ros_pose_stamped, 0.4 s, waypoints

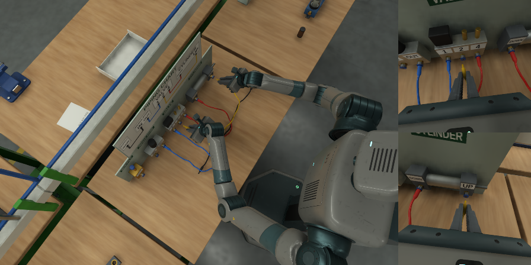R 610 -464 73, 67 -13 -73, -20 -98 -1, 11. L 666 -148 69, 56 -11 -82, -20 -98 0, 10. Base. Camera 397 246 1467, 15 -27 -95, -93 -37 -4
right_pose: {position: {x: 0.6103, y: -0.4637, z: 0.0729}, orientation: {x: 0.925, y: -0.096, z: 0.366, w: 0.035}}
right_gripper: {position: 0.0106}
left_pose: {position: {x: 0.6655, y: -0.1475, z: 0.0689}, orientation: {x: 0.950, y: -0.096, z: 0.296, w: 0.030}}
left_gripper: {position: 0.0105}
base: {forward: 0.0000, left: 0.0000, turn_left: 0.000}

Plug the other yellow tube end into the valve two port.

right_pose: {position: {x: 0.6158, y: -0.4641, z: 0.0720}, orientation: {x: 0.925, y: -0.096, z: 0.366, w: 0.035}}
right_gripper: {position: 0.0000}
left_pose: {position: {x: 0.6652, y: -0.1470, z: 0.0692}, orientation: {x: 0.950, y: -0.096, z: 0.296, w: 0.029}}
left_gripper: {position: 0.0054}
base: {forward: -0.0001, left: 0.0001, turn_left: 0.000}
